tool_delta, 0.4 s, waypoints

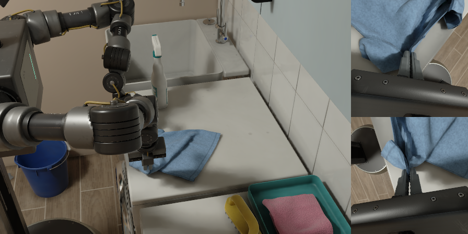R -113 941 987, -4 96 28, 99 0 17, 5. L -160 969 1161, 34 84 -43, -79 0 -61, 2. Base. Camera 995, -2 61 80, 100 3 0

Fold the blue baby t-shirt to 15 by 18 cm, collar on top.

R492499492500500500495 L500500500500500500498 B500500500
